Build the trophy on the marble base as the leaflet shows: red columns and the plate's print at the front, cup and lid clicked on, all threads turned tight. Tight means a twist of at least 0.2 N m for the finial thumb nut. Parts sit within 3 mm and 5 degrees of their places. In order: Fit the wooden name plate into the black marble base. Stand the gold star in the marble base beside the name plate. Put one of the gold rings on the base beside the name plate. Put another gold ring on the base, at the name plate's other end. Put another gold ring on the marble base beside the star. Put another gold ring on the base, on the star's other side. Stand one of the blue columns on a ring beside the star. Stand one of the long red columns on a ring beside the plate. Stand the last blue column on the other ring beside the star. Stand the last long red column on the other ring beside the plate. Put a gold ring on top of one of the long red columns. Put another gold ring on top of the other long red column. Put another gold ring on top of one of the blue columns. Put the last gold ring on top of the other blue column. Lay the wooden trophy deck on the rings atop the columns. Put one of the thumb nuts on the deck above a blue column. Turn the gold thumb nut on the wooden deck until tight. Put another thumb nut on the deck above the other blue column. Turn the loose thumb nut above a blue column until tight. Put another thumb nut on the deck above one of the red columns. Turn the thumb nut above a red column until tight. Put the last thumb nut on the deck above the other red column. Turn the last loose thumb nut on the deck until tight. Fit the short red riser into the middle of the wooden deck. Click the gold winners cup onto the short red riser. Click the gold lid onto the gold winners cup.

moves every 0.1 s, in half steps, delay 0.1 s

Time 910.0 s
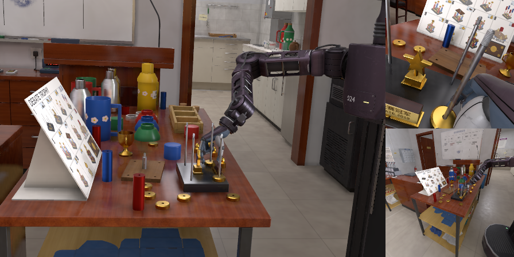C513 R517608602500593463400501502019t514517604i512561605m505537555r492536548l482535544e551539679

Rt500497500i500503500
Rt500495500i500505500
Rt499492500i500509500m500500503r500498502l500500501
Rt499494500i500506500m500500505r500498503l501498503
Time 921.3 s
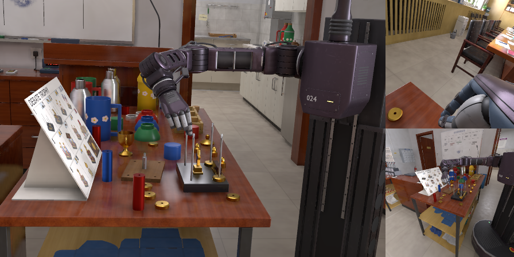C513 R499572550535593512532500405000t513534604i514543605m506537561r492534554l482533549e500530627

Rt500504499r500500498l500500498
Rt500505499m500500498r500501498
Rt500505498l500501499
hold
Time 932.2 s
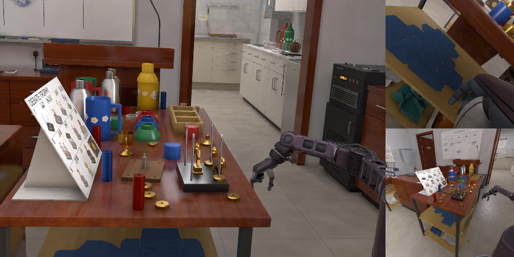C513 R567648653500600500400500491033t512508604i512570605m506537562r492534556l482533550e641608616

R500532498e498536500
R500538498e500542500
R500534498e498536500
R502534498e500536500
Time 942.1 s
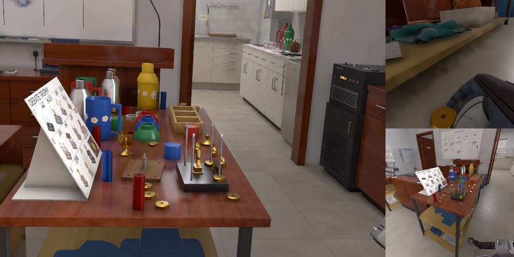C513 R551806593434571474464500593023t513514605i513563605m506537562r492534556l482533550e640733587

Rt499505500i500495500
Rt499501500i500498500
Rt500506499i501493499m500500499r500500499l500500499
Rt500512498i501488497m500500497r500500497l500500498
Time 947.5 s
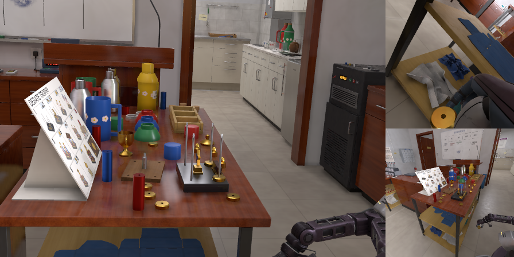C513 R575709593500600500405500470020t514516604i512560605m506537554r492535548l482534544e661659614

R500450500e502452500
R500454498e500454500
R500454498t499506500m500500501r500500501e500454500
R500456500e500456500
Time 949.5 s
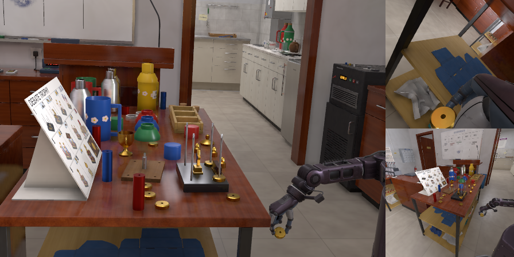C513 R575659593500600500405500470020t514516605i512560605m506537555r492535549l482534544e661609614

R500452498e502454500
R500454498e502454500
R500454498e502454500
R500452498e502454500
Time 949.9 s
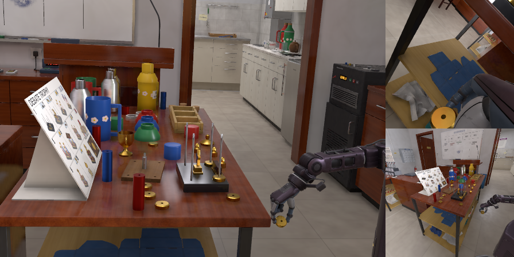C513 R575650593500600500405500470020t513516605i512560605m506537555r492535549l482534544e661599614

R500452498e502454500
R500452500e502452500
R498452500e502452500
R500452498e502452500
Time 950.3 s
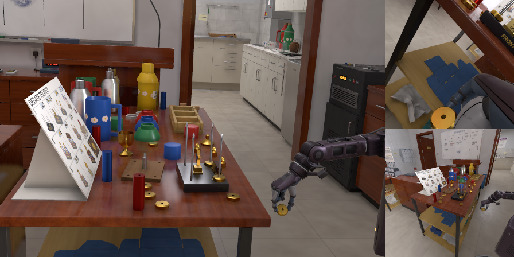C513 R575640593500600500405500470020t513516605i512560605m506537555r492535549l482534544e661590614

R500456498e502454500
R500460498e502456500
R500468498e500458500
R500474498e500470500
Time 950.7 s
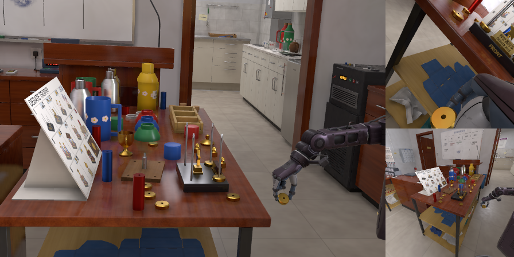C513 R575632593500600500405500470020t513516605i512560605m506537555r492535549l482534544e661580614

R500480498e502482500
R500488498e502488502
hold
hold
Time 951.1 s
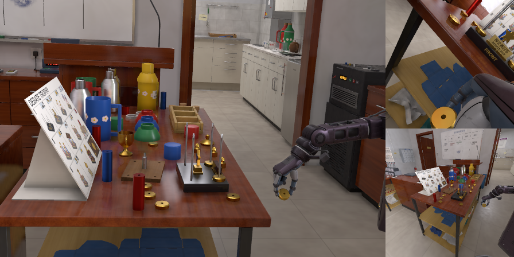C513 R575628593500600500405500470020t513516605i512560605m506537555r492535549l482534544e661575614

hold
Rt502506499i501494499
hold
hold
R500494498
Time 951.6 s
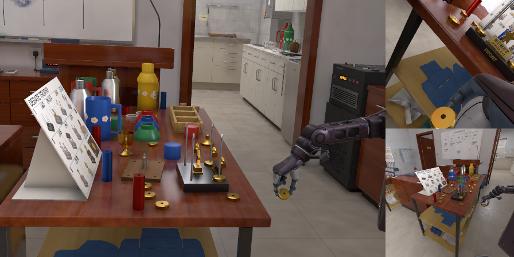C513 R575628593500600500405500470020t514516604i513560605m506537555r492535549l482534544e661575614

R500486498e502488500
R500476500e502476500
R500464498e502464500
R500454498t499506499e502458500
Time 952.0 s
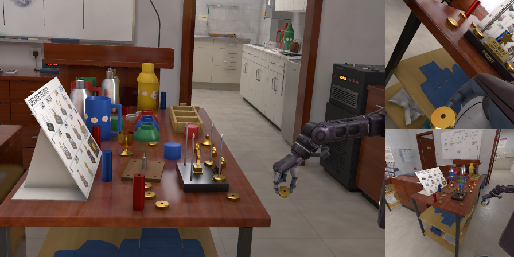C513 R575625593500600500405500470020t514516604i513560605m506537555r492535549l482534544e661572614

R500444498e504454499
R500446498e504454499
R500454498e502454500
R500454498e502454500
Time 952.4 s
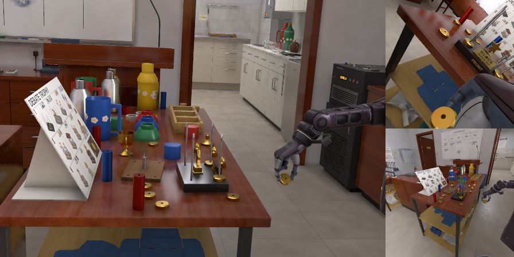C513 R575614593500600500405500470020t513516604i513560605m506537555r492535549l482534544e661563614

R500454498e502454500
R500454498e502454500
R500454498e502454500
R500454498e502454500
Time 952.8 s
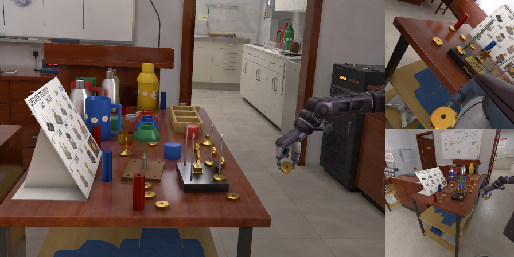C513 R575604593500600500405500470020t513516604i513560605m506537555r492535549l482534544e661553614

R500454498e502454500
R500450498e502452500
R500452498e502452500
R500452498e502454500
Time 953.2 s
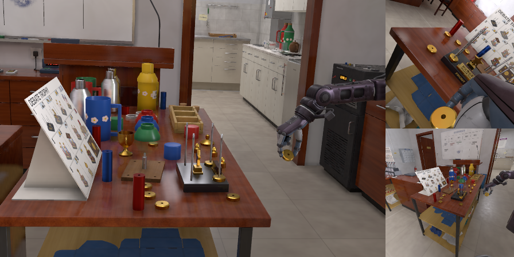C513 R575594593500600500405500470020t513516604i513560605m506537555r492535549l482534544e661543614

R498454498e502454500
R500462498e500456500
R500474498e500464500
R500486498e502480500
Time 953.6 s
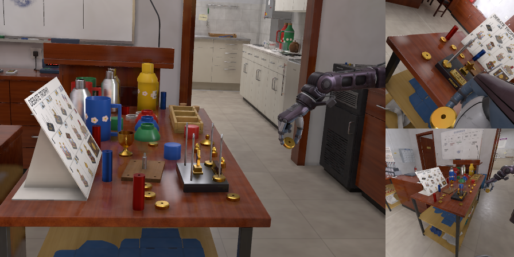C513 R575585593500600500405500470020t513516604i513560605m506537555r492535549l482534544e661533614

Rt501506499
hold
hold
hold
R496458501
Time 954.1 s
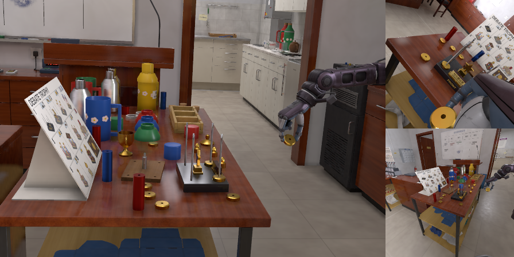C513 R575584593500600500405500470020t513516604i513560605m506537555r492535549l482534544e661531614

R489420506
R470418522
R449434539500500500500t501508499i500493499m500500499r500500499
R433452552t501506499i500494499
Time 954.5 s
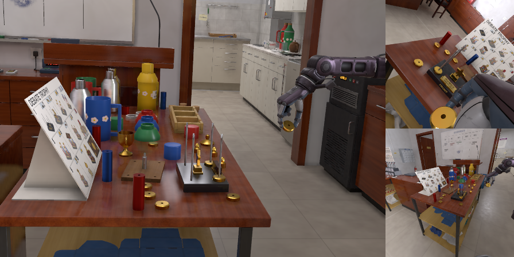C513 R572572596500600500405500470020t513516604i513560605m506537555r492535549l482534544e659529615

R428462557t501508499i501493499
R426468560t501509499i501491498m500501499r499501499l500501499e425484503
R429470555t501511498i502489497
R456480533t501512498i502488497
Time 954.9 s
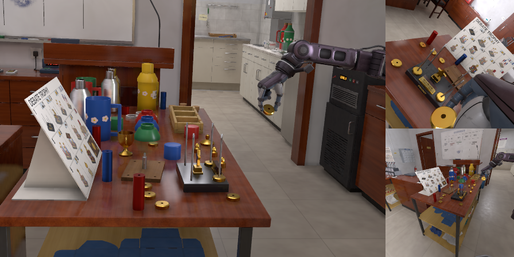C513 R557563608500600499405500470020t514516604i512560605m506537554r492535548l482534544e644526616

R484492511t501514497i502487497m500500499
Ri502486497r500500499
Rt500510498i500491498
Rt500505499i500494499
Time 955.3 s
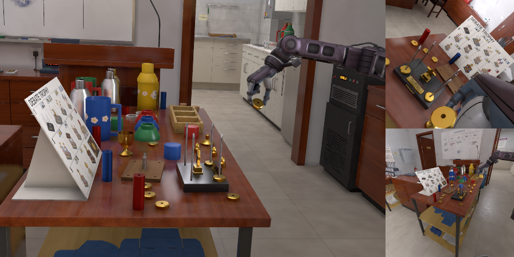C513 R552560612500600500405500470020t514517604i513560605m506538553r491536547l482535543e638525616

Rm500500501r500500501
hold
R501500496i501494499l500499501
hold
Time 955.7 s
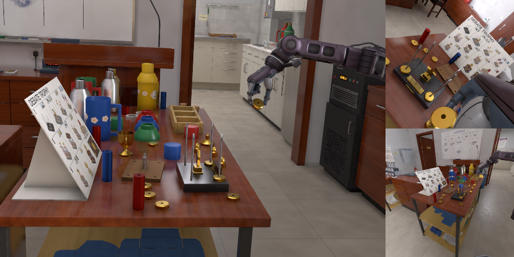C513 R552561612500600500405500470021t514516604i512560605m506538554r491536548l482535543e639525616

hold
hold
B500499502
B500495507
R500498498 B500489515
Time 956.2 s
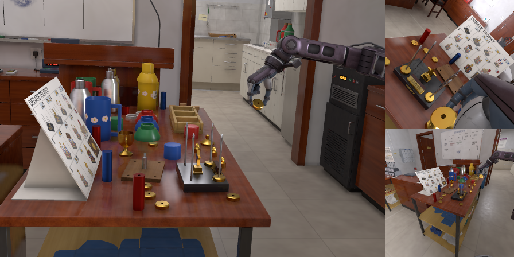C513 R551561612500600500405500469021t514516604i512560605m506538554r491536548l482534544e638525616

B501483523
B501477530
B501471538
B502467545
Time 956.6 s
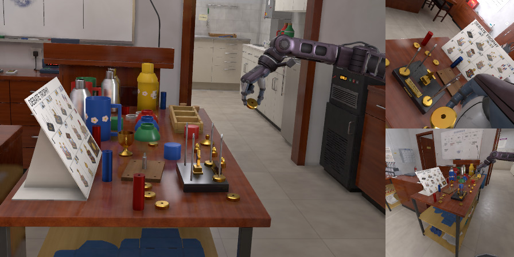C513 R547561612500600500407500464021t514516604i512560605m506538554r491536548l482534544e633525622

B502462551
B503457558
B503454564
B504451568
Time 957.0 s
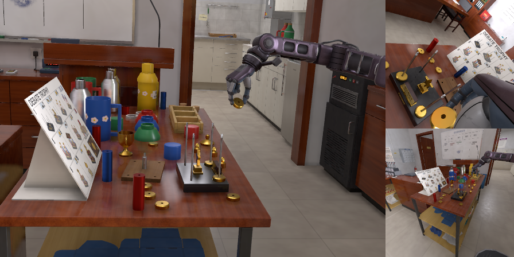C513 R534561611500600500415500447021t514516604i512560605m506538554r491536548l482534544e620525634

B504448571
B504444575
B505443577
B505441581
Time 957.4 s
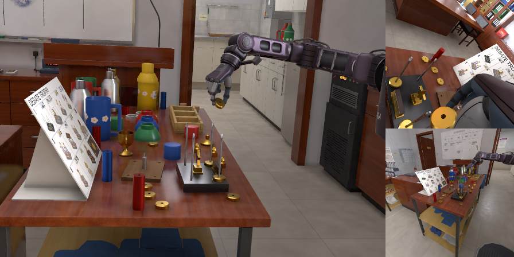C513 R519561606500600500429500430021t514516604i512560605m506538554r491536548l482534544e598525648

Rt499506499m500499501 B505441581
B505439582
B505441580
B505442580
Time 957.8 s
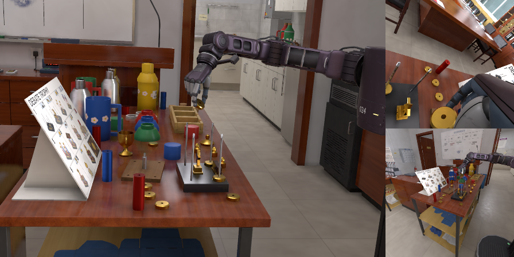C513 R504561597500600500449500414020t513516604i512560605m506537555r491536548l482534544e570525657

B505443578
B505444575
B504447571
B504451567
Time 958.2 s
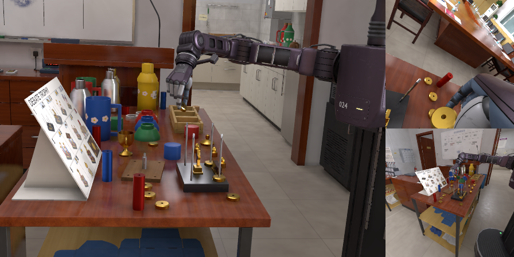C513 R493561587500600500468500405020t512516604i513560605m506537555r491536548l482534544e541525659

B504454564
B503458557
B502462551
B501468544
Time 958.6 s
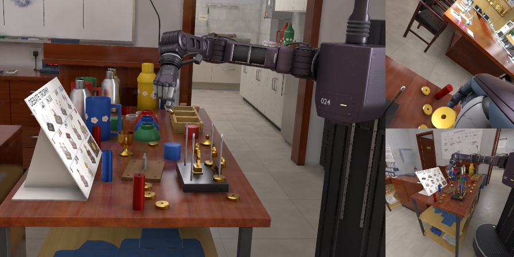C513 R484561574500600500489500401020t512516604i513560605m506537555r491536548l482534544e518525655

B501473537
B501477531
B501483523
B500489515
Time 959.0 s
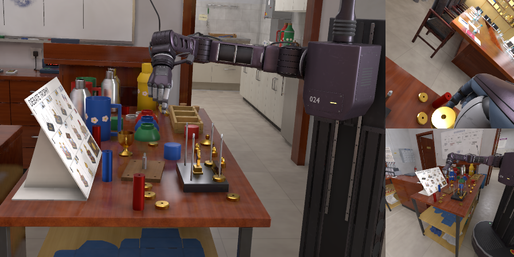C513 R481561567500600500500500400020t512516604i513560605m506537555r491536548l482534544e505525651

B500495507
hold
Rt502506500
hold
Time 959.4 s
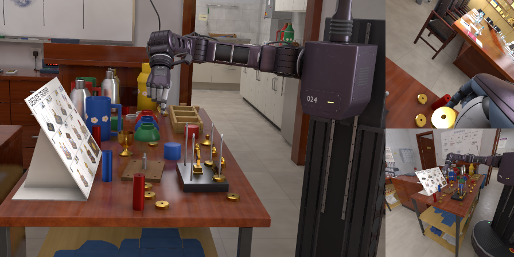C513 R481561565500600500502500400020t513516604i513560605m506537555r491536548l482534544e502525650

hold
hold
hold
R513500522499504486500t500506499
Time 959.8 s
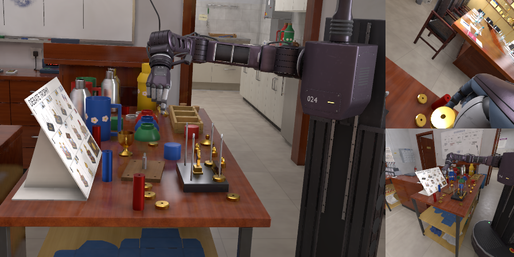C513 R480561566500600500502500400020t514516605i513560605m506537555r491536548l482534544e502525650

R521502545500508469500
R526502558498510462500
R525502556498510462500t499508499i501493499
R527502554498510462500t499509498i501491498m500501499
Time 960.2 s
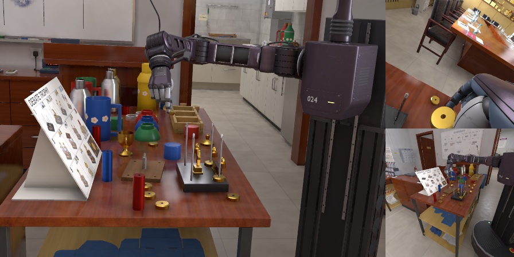C513 R485561575521598499496500400020t514516605i513560605m506537555r491536548l482534544e503527656

R527504554496510460500t500511498i501489498r500500499l500501499
R525504556497510462500t501512498i501488497
R525510556497510462500t502513497i502486496m500500499
R527520556495510462500t501514497
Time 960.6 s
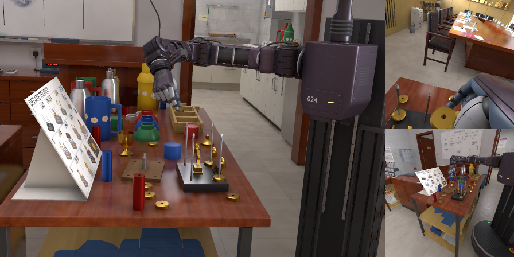C513 R491562586547588494488500401020t513516604i512560605m506538554r491536547l481535543e507529666

R525536554495510462500t501510498i502491498
R521564545496508468500t500506499i501495499
R517592533497506476500m500500501
R509606516498504488500r500500501l501500501
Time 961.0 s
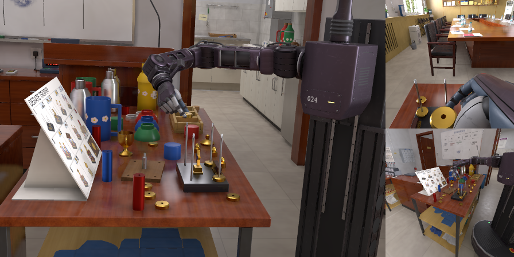C513 R496572597566574488482500402020t513516604i513560605m506538553r491536547l481535543e512532675

R503610505499502496500t501508499i501492499l501500500
R500610500t500508499i501492499r500501500
R502612498t500508498i501492498m500500499e483530465
R502610498t499497501i499504501m500499509r500498508l500498507
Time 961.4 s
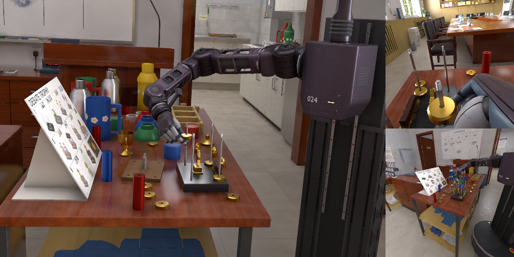C513 R496592598569571486480500402008t514524603i514552604m506538554r491536548l482535543e510537672

R502600500t500501501i500500501m500499508r500497507l500498506
R502564502t500507499i500494499m500500503r500499503l500499502
R502526502t500512497i501488497m500500497r500500498
Ri500490497m500500497
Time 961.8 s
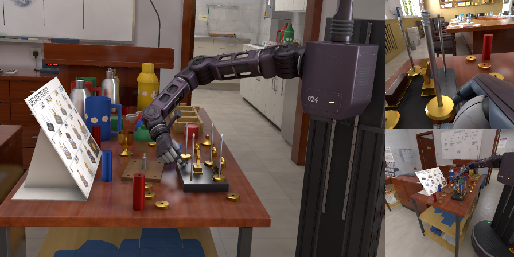C513 R496609598569571485480498402006t517525604i515550604m506537560r492534553l482533548e508544665

R505524503t498511497m500500497r500500498l501501498
Rt498511497i500489497r500500498
R505518503
R507512503m500500498r500500498l500500498e506506509
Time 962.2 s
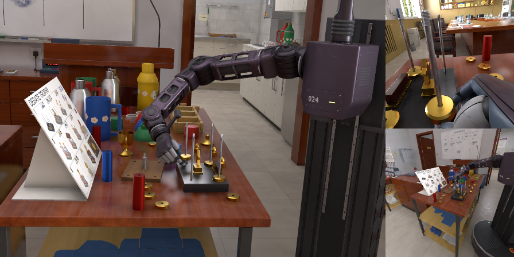C513 R496609598569571484480498402004t516527603i515550604m506537556r492534551l482534546e508544665

R507504503
R507498503
R504494499t499503499i500498499
R504494499t501497501i501503501m500500501r500500501l500500501
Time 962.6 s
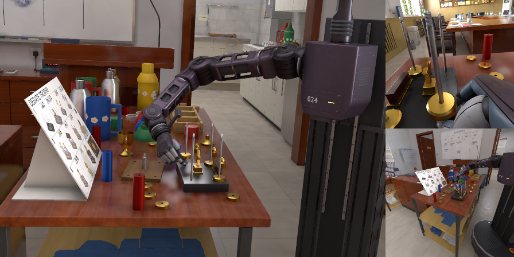C513 R496609598569571486480499402000t515531603i514546603m506537554r492534549l482534544e509544666

Rt501495501i500505501
Rt501494501i500506501
R502496500t500488501i500513501m500500502r500500502l500500501
Rt498483501i499518501m500500504l500500501
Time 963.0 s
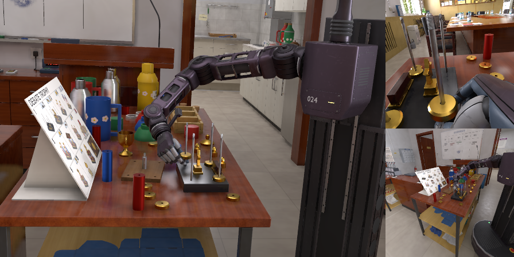C513 R497609598569571486480500402004t515527603i514550604m506537555r492534550l482534545e509544667

Rt498485501i499515501m500500505r500499502l500500501
Ri499509500m499500504r500499502l500500501
Rt499496500m499500503r500500502l500500501
Rr500500502l500500501
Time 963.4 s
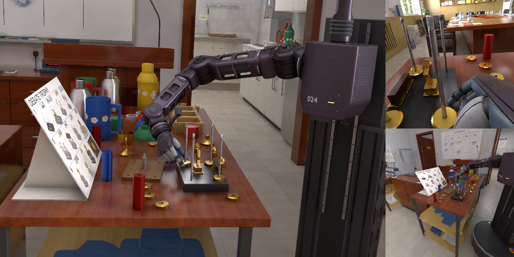C513 R497608598569571486480500402030t513510605i513569606m506537560r492533552l482534546e509544667

Rm500500501l500500501
Ri500501500r500501502l501499503
hold
Rl500500501
Rl500500501
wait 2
R502456498
R502410498
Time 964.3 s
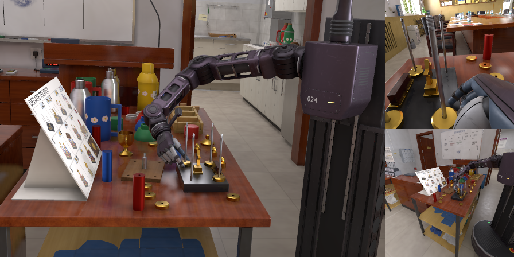C513 R497608598569571486480500402033t513508605i513570605m505537562r492534556l482533550e509544667

R502390500
R502392500
R502392500500500500500
R499394496500500502500
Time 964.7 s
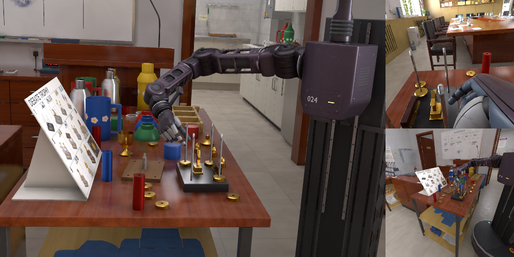C513 R497591598569571486480500402033t513508605i513570605m505537562r492534556l482533550e511536674

R487418478502504508500
R471452457503506514500
R455492436503508516500
R446524423505508515500
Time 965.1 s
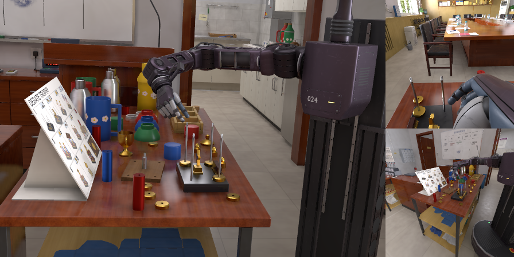C513 R493571594564576485478500403033t513508605i513570605m505537562r492534556l482533550e511533674

R443538418505508517500
R443542420504508518500e468514419
R444546421504508518500
R446550425506508519500
